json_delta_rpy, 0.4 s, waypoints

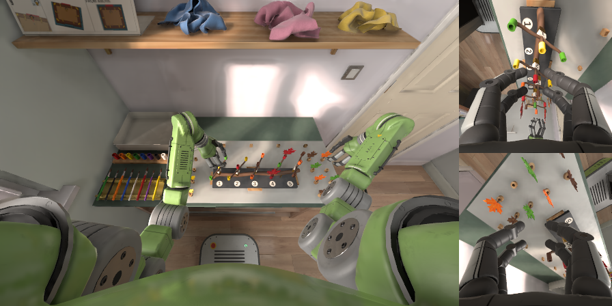R 488 -504 1024, 13 17 -98, -81 59 0, 34, tips 19 -25 146, 18 25 147, -18 25 146, -18 -25 146. L 458 39 1048, -1 -43 -90, 100 0 -1, 26, tips 19 21 146, 18 -21 146, -18 -21 146, -18 21 146. Base. Head 0 57. Camera 104 -2 1654, 54 0 -84, 0 -100 0

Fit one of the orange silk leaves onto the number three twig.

{"right": {"position": {"x": -0.2, "y": -0.1, "z": 0.1}, "rotation": {"roll": -0.1, "pitch": 0.0, "yaw": 0.0}, "thumb": {"thumb_x": 0.0, "thumb_y": -0.2, "thumb_z": 0.0}, "index": {"index_x": 0.0, "index_y": 0.2, "index_z": -0.2}, "middle": {"middle_x": 0.0, "middle_y": 0.3, "middle_z": 0.1}, "ring": {"ring_x": 0.0, "ring_y": -0.3, "ring_z": 0.1}}, "left": {"position": {"x": 1.4, "y": 135.2, "z": -65.7}, "rotation": {"roll": -0.2, "pitch": -0.3, "yaw": 0.0}, "thumb": {"thumb_x": 0.0, "thumb_y": 0.1, "thumb_z": 0.0}, "index": {"index_x": 0.0, "index_y": -0.1, "index_z": -0.1}, "middle": {"middle_x": 0.0, "middle_y": -0.1, "middle_z": -0.1}, "ring": {"ring_x": 0.0, "ring_y": 0.1, "ring_z": 0.0}}, "base": {"forward": -0.1, "left": 0.1, "turn_left": 0.0}, "head": {"pan": -0.1, "tilt": 0.0}}
